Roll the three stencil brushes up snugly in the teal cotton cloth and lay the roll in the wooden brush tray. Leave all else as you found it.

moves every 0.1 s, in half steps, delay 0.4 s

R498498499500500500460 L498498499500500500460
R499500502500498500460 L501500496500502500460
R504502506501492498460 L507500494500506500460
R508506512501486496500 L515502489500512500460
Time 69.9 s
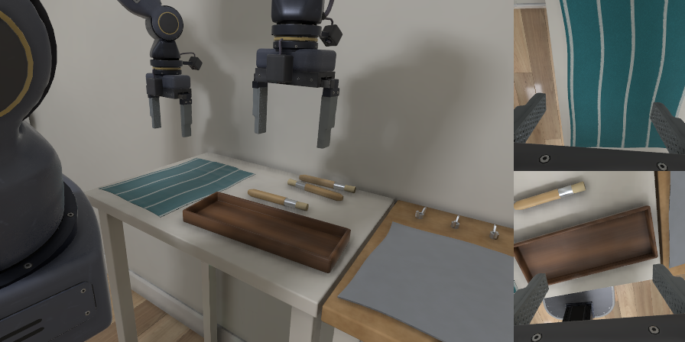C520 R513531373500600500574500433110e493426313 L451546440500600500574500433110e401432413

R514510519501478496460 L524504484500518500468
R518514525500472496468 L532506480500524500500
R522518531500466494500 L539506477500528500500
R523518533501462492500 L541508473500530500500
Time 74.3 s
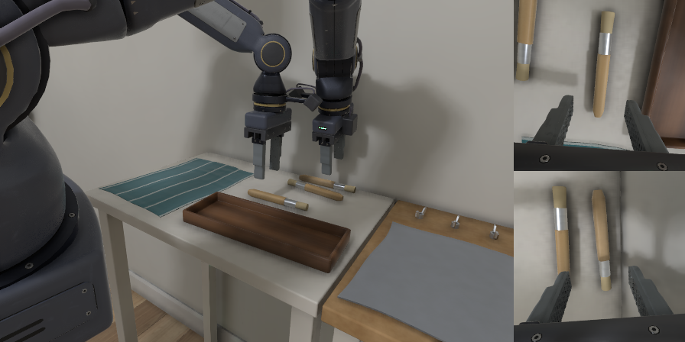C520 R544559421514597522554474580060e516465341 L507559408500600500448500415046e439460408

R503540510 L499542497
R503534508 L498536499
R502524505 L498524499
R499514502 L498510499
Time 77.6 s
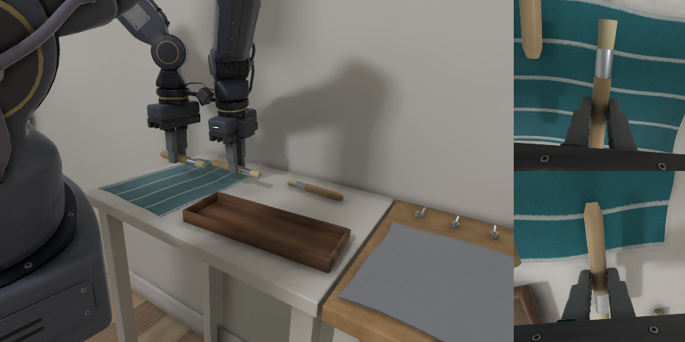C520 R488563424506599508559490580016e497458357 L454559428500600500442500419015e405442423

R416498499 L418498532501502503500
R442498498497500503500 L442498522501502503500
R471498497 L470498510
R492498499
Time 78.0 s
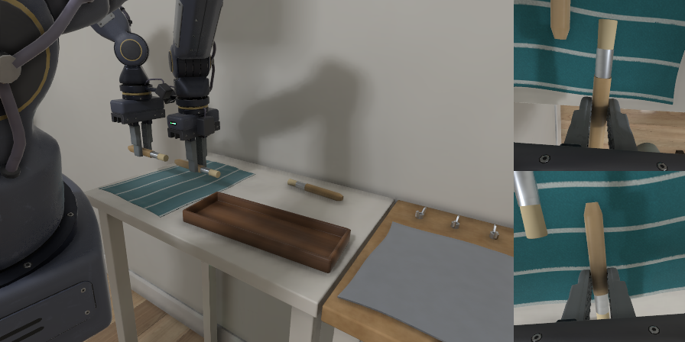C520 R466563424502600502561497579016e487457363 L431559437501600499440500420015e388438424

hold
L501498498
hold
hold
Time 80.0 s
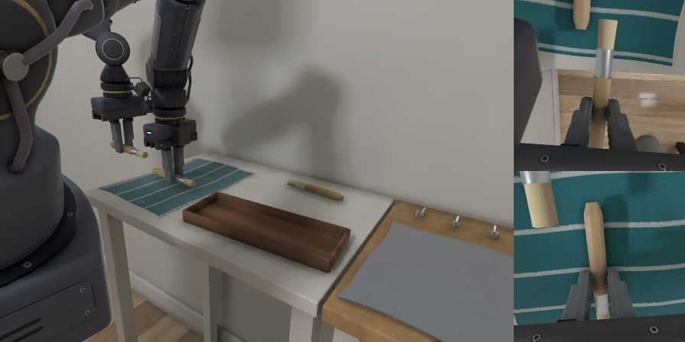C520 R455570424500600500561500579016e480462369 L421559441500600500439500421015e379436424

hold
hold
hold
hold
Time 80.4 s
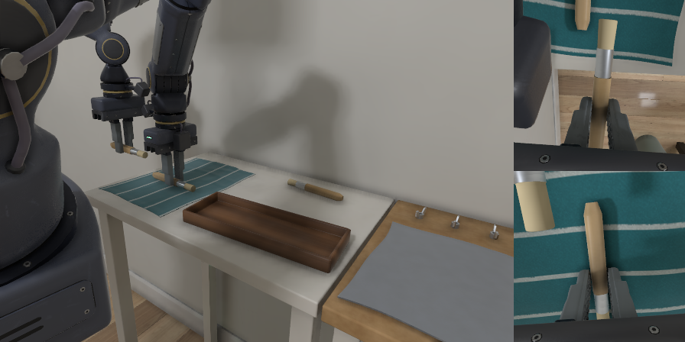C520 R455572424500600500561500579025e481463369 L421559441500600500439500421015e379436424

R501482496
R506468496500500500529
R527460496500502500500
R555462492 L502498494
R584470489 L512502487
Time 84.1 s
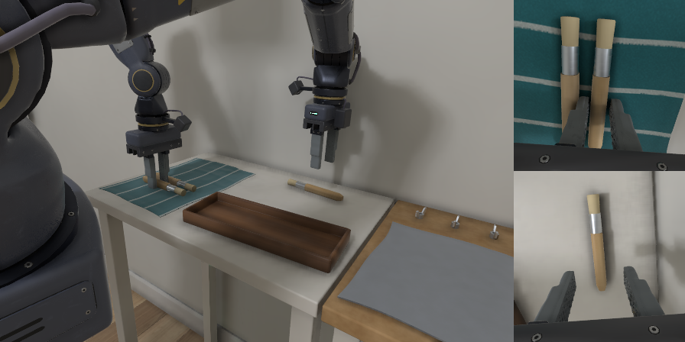C520 R537556416500600500565500576050e513468347 L446572422500600500439500421021e409445424

R492546503 L409472517
R497540501 L399476520
R498534499 L401478520
R501518498 L422482516
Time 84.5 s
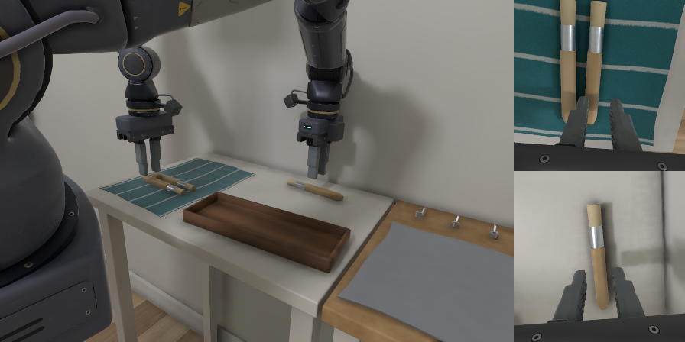C520 R535563417500600500565500576027e513472349 L442565423500600500439500421021e401439422

R499508497 L444488510
L471494503
hold
hold
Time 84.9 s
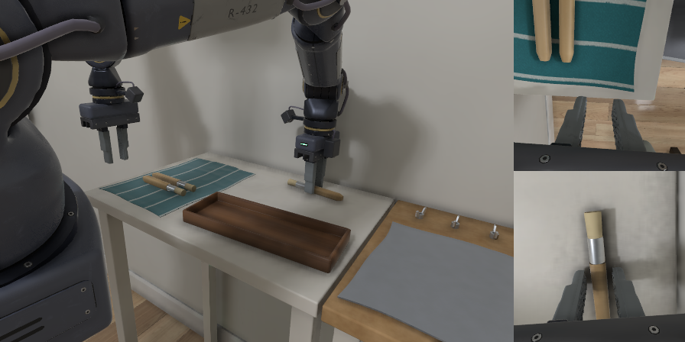C520 R534573418500600500565500576027e513477352 L420559427500600500439500421026e384433420

L501498498
R498498499500500500485
hold
hold
hold
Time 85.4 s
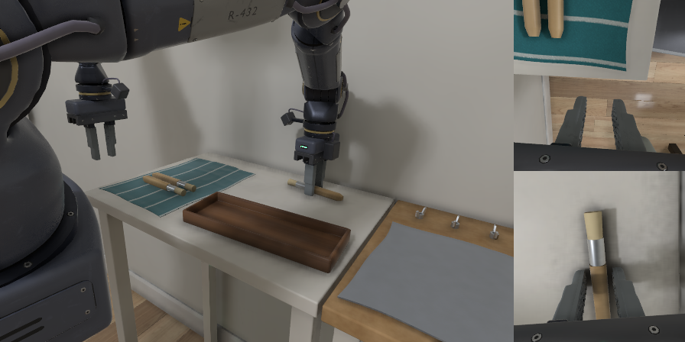C520 R534574418500600500565500576027e513478352 L415558428500600499439500421026e378431418

hold
hold
hold
hold
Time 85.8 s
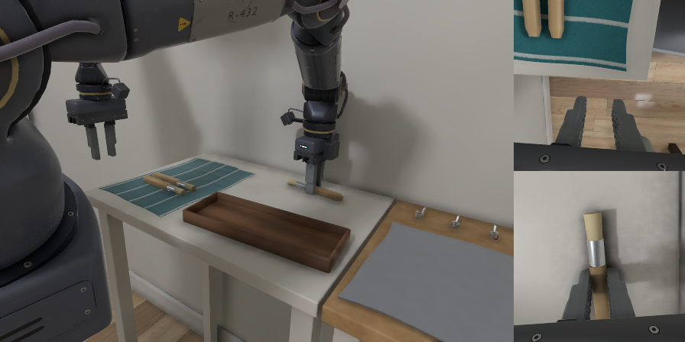C520 R534574418500600500565500576015e513478352 L415558428500600499439500421026e378431418

R501498496
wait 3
R499482497e505498493
R494466498
R477456497
R451458498
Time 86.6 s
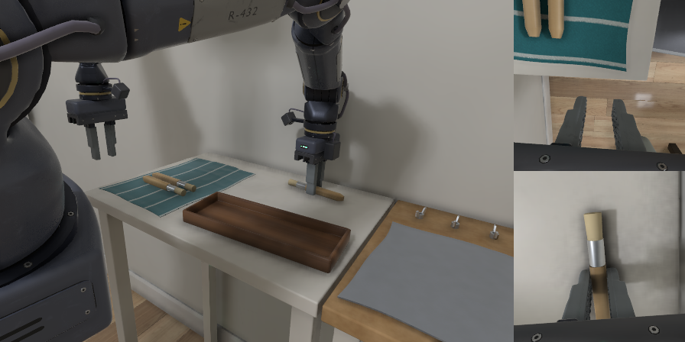C520 R534574418500600500565500576015e513478352 L415558428500600499439500421026e378431418

R422474496500498500500
R397488493
R388498494500498500500
R386498493500498500500
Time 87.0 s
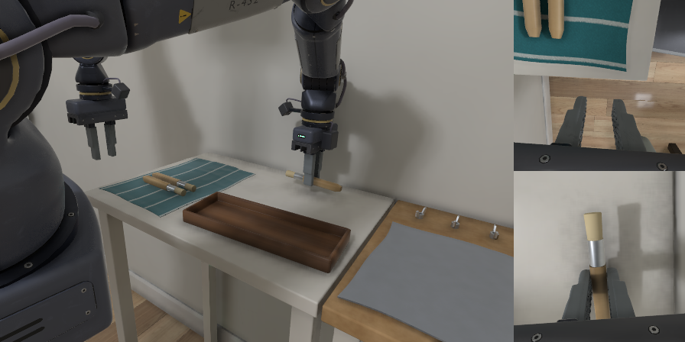C520 R531567418500600500565500576015e513474350 L415558428500600499439500421026e378431418

R384498494
R388498494499498502500
R386498493
R388498494500498500500
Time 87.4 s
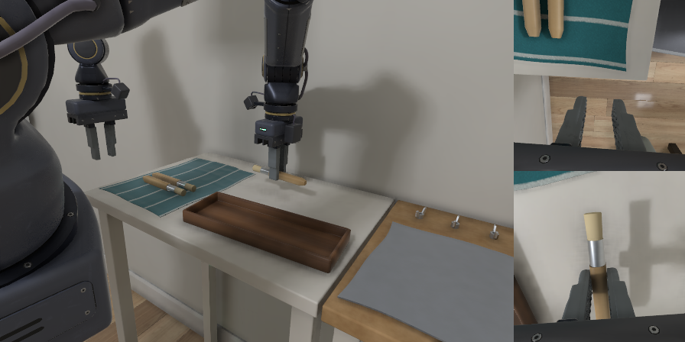C520 R510565417500600500564500577015e508464350 L415558428500600499439499421026e378431418

R387498496
R388498494502498501500
R386498493501496503500
R386498493
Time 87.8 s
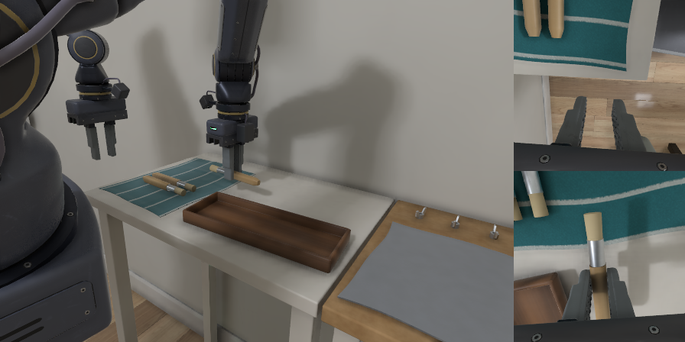C520 R486565415500600500564500577015e500458355 L415558428500600499439499421026e378431418

R395502494500498500500
R405510494
R435528495
R467540495
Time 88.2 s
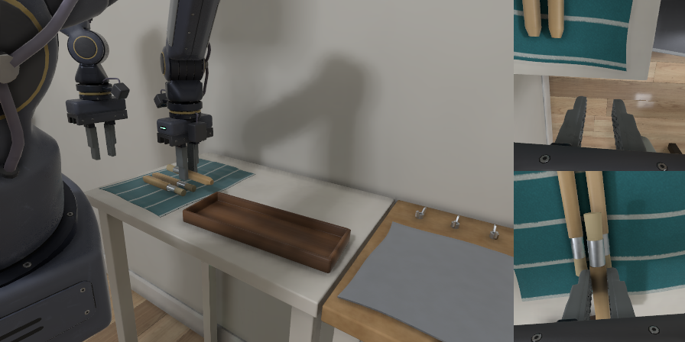C520 R462565414500600500562500579015e488454360 L415558428500600499439500421026e378431418

R490536498
R499520497
R501508498
hold
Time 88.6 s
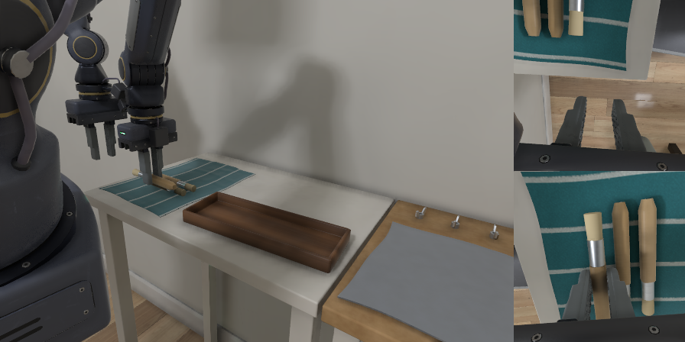C520 R445569413500600500561500579015e476454366 L414558428500600499439500421026e378431418

hold
hold
R501498498500500500510
R501498498500500500506
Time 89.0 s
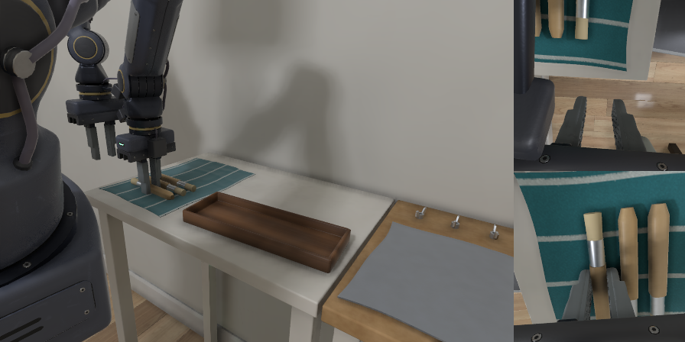C520 R444573414500600500561500579015e475457369 L415558428500600499439500421026e378431418

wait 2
R499492497e510502497
R500478496e512494492
R505466487500500500505e511478483 L506500491
R510456470 L515502480
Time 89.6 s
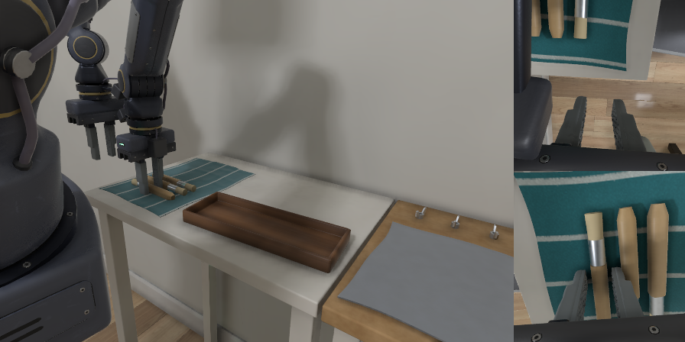C520 R445573414500600500561500579025e475457369 L415558428500600499439500421026e378431418

R520458445 L526504463
R527468422 L535508450
R528478419 L538508449
R523484438 L530506458
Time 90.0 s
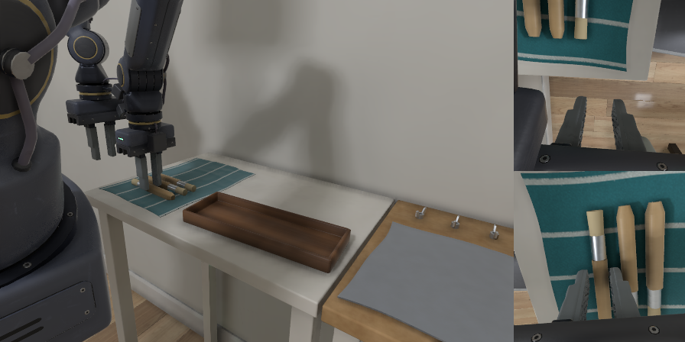C520 R445569413500600500561500579021e476455367 L415559428500600499439500421026e378431418

R514490460 L519504473
R505496483
hold
hold
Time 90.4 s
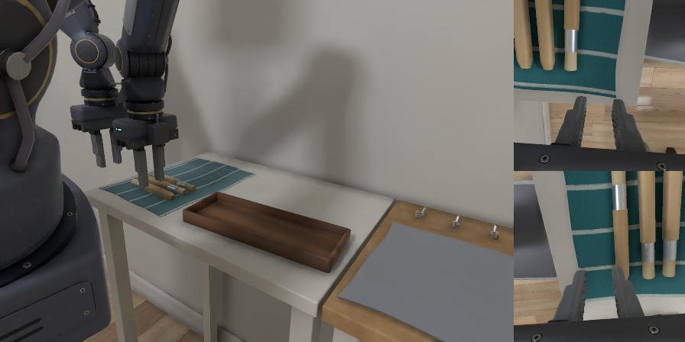C520 R450562399500600500561500579026e481445357 L422560419500600500439500421026e387431418

R500510500 L501508498
R503522499 L503522499
R504536500 L504536500
R506542502 L504542500
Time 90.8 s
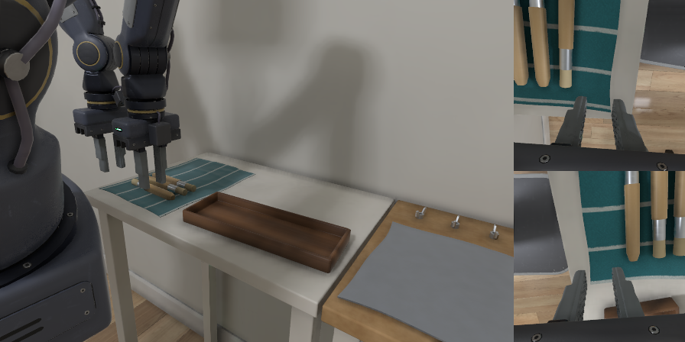C520 R452561394500600500561500579026e482442354 L424561416500600499439500421026e390432417

R502540501 L503540499
R501532498 L501532498e535522510
R499520497 L499520497e523516507
R501514498 L499512497e516510502
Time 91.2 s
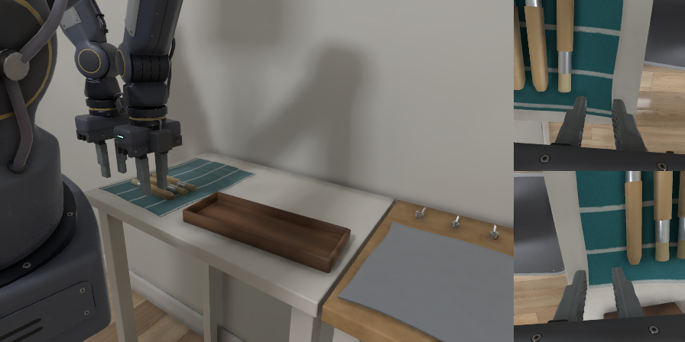C520 R452565394500600500561500579026e482445357 L425565416500600499439500421026e395434419

R501506498 L501506498e511506500
R501504498500500500474 L501504498500500500474e506504500
Le506506502
R501506498 L501506498
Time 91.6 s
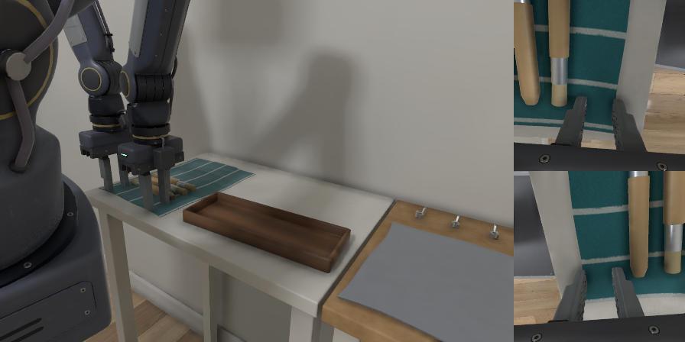C520 R453573395500600500561500579026e480449361 L425573416500600499439499421026e403439421

hold
L498506499
R501506498
hold
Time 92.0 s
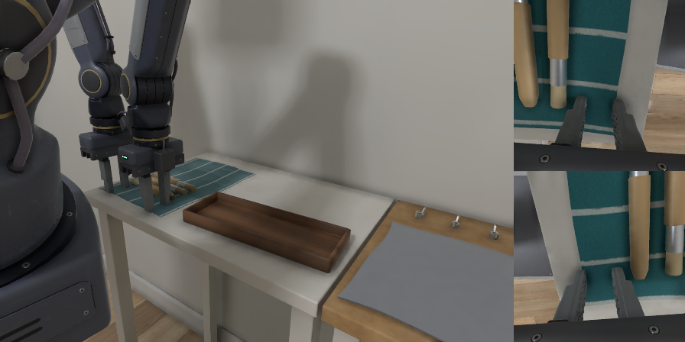C520 R453573395500600500561500579026e480450361 L425573416500600499439500421026e404439421

hold
hold
R504490501494500504500 L502490505496500505500
R509474510488500508500 L508474512490500509500
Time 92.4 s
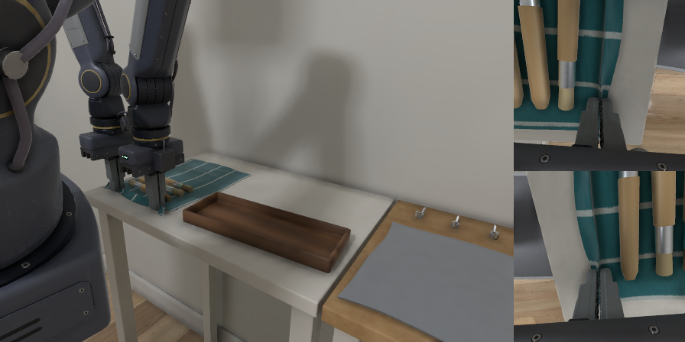C520 R453573395500600500562500579002e481450361 L425573416500600499439500421002e404439421

R517462522481500514500 L516462524481500514500
R525460529477500521500 L522460531475500520500
R531472534473500524500 L531472536471500523500
R534486538471500523500 L534486538471500523500
R530498538472500521500 L531498536474500522500
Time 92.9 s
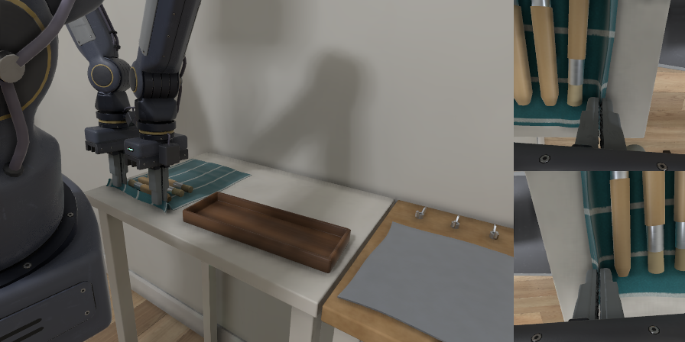C520 R454571396497600496561505579002e485451360 L426571417497600496439495421002e398440424

R529502535475500520500 L527502535475500520500
R524508527481500514500 L521508528481500516500
R518512520487500510500 L517512522487500512500
R512512513491500507500 L512510513493500508500
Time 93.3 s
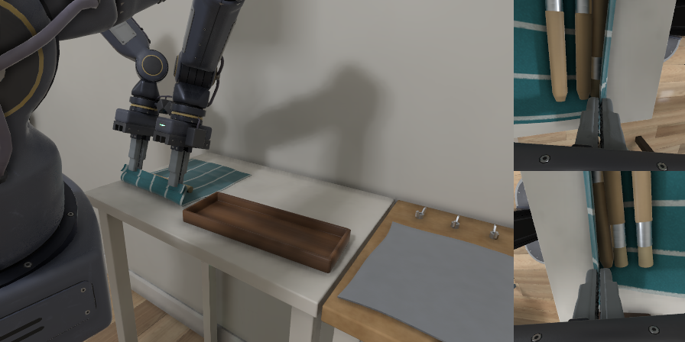C520 R461565405480595474558532575002e496461360 L433565426480595474442468425002e394448432

R508508507494500504500 L508508507496500505500
R505504504 L505504504
R504500501500500500514 L503500503500500500514
hold
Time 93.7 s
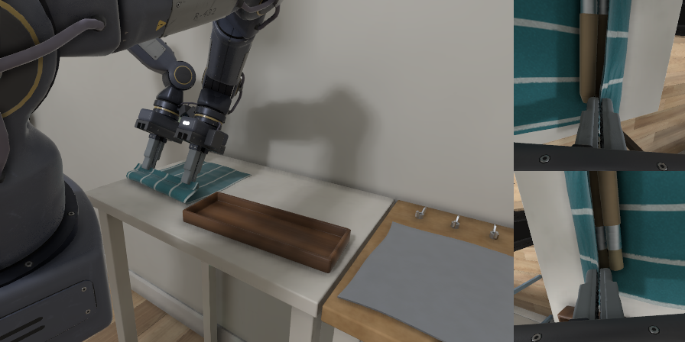C520 R465567411470588462554548569002e496475366 L437567432471588462446452431002e400460438

R500500500 L502500501500500500500
R500500500
hold
hold
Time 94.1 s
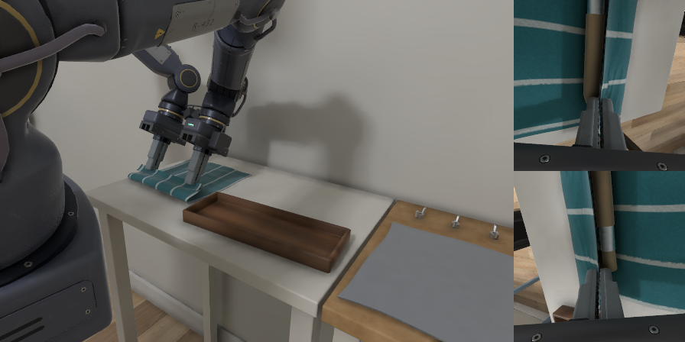C520 R466568412469587461553550569002e495479367 L438568434470587461447450431002e402463438

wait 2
R506486502 L503486503
R511474511500500500510 L511474511501500498510
R522468526506500496500 L522468526506500496500
R533470541513500490500 L533470541512500492500
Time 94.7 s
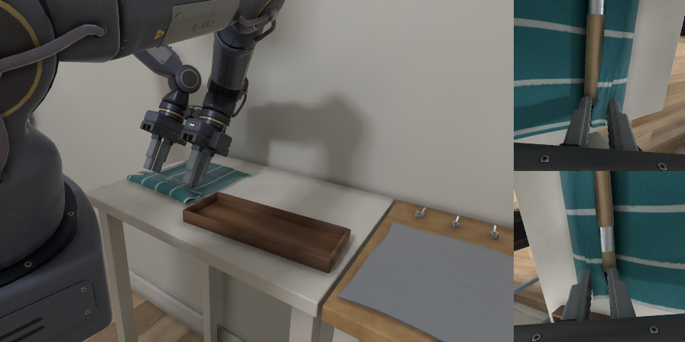C520 R466568412469587461553550568016e495479368 L439568434470587460447450431016e402463438

R545480555521500485500 L545478555519500484500
R552490564525500480500 L552490564526500478500
R555498567529500477500 L555498567529500477500
R556498570529500475500 L557498568529500477500
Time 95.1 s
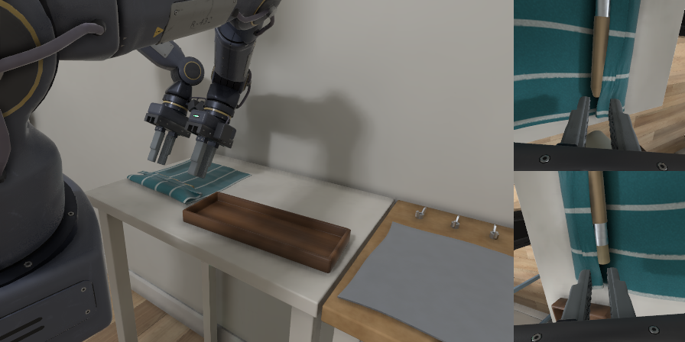C520 R469564415470587462554548569016e494478368 L441564437471588462446452431019e402462438

R555496567529500477500 L555496567529500477500
R554496565528500479500 L552496564528500479500
R541496549522500483500 L540496551524500484500
R528496533516500487500 L530496534516500487500
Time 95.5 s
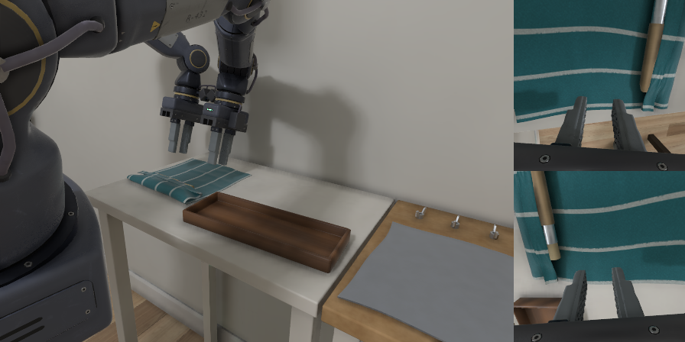C520 R480562431484597480559525576026e492476369 L453561452485597480441475423026e403460436

R515498517509500493500 L517496518509500493500
hold
hold
hold
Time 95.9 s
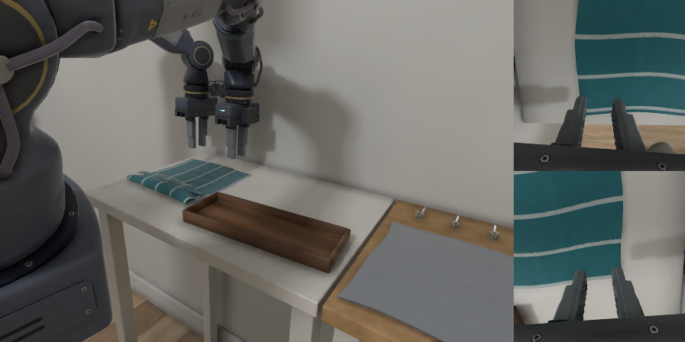C520 R490561443498600497561504579026e489476370 L462561465498600497439497421026e405460436

R499508497500498500500 L497510497
R497520497 L496522494500498500500
R496536494500498500500 L494534493500496500500e502524512
R494542493500496500500 L494540493500496500500
R496540494 L494540493
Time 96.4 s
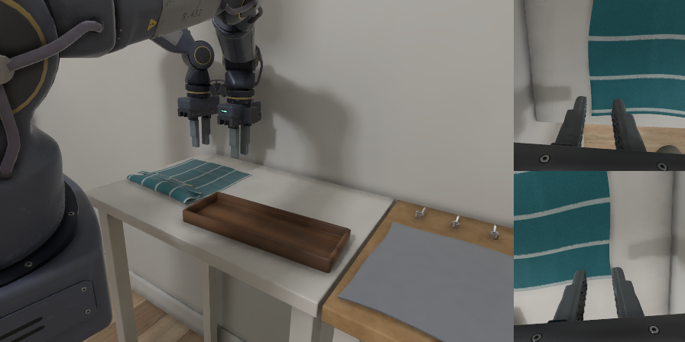C520 R491561445500600500561500579026e489476370 L464561466500600500439500421026e405460435

R497532497 L497534497
R501520498 L499520497
R499514497 L499514497
R499506497
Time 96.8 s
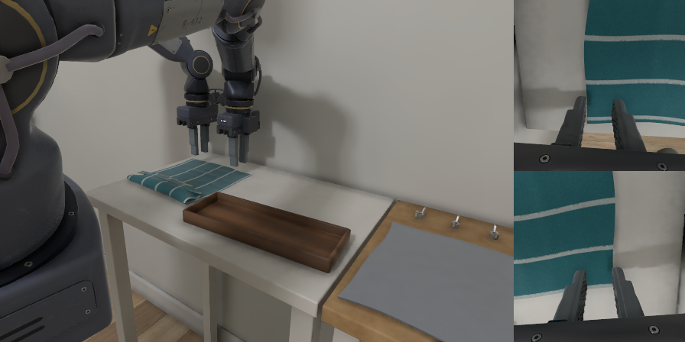C520 R491568444500600500560500580026e489480371 L463568466500600500441500420026e405463437

R499502497502500501474 L499504497500500500474
R499504497500500500500
L499506497
R499506497
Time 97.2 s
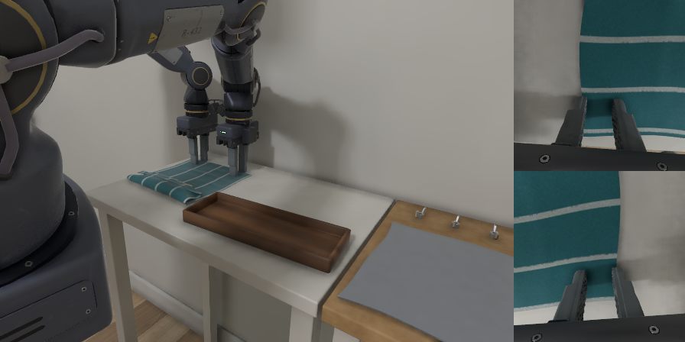C520 R491573444500600500559500581026e488483372 L463573465500600500441500420026e407466438

L499506497
hold
hold
hold
